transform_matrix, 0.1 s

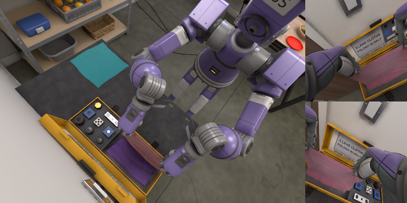R 600 -89 1043, 0 11 -99, 100 1 1, 0, tips 15 43 124, 22 50 126, 7 50 127, -13 47 122. L 597 78 1043, 0 -11 -99, -100 -1 0, 0, tips 15 -44 124, 23 -51 126, 8 -51 128, -13 -47 122. Base. Camera 745 -28 1663, -44 -13 -89, -64 74 21
right matrix: -0.010 1.000 0.004 0.600 0.994 0.010 0.105 -0.089 0.105 0.005 -0.994 1.043; gripper: 0.000; thumb: 0.015 0.043 0.124; index: 0.022 0.050 0.126; middle: 0.007 0.050 0.127; ring: -0.013 0.047 0.122
left matrix: 0.009 -1.000 0.005 0.597 -0.994 -0.009 -0.109 0.078 0.109 -0.004 -0.994 1.043; gripper: 0.000; thumb: 0.015 -0.044 0.124; index: 0.023 -0.051 0.126; middle: 0.008 -0.051 0.128; ring: -0.013 -0.047 0.122
base: 0.000 0.000 0.000

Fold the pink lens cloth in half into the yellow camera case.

right matrix: -0.010 1.000 0.008 0.610 0.994 0.009 0.105 -0.088 0.105 0.009 -0.994 1.032; thumb: 0.020 0.073 0.107; index: 0.018 0.029 0.115; middle: 0.006 0.037 0.119
left matrix: 0.009 -1.000 0.007 0.608 -0.994 -0.010 -0.111 0.078 0.111 -0.006 -0.994 1.032; gripper: 0.001; thumb: 0.019 -0.075 0.108; index: 0.018 -0.030 0.116; middle: 0.005 -0.038 0.120
